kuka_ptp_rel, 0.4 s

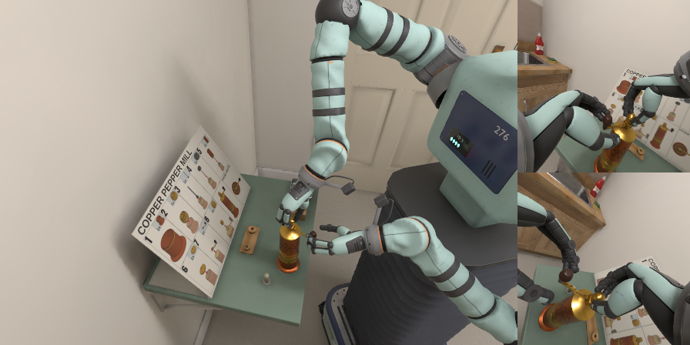R joints 118 31 -131 115 47 -44 134, 445 -43 1058, 5 -2 -100, 93 36 4, 11, tips 12 27 104, 20 50 105, 5 50 105. L joints 5 15 -41 128 1 -70 123, 396 9 1061, 44 -77 -47, -87 -50 0, 32, tips 13 -17 105, 20 -62 106, 5 -62 105. Torso joints 389. Base. Camera 595 397 1686, -12 -70 -70, -98 20 -3

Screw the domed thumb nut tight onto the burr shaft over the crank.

R: PTP_REL {A1 0.65, A2 -10.40, A3 5.53, A4 -8.65, A5 41.02, A6 -24.19, A7 21.41}
R: GRIP(0.0)
L: PTP_REL {A1 -0.05, A2 0.02, A3 -0.01, A4 0.13, A5 0.00, A6 -0.06, A7 -0.01}
L: GRIP(32.3)
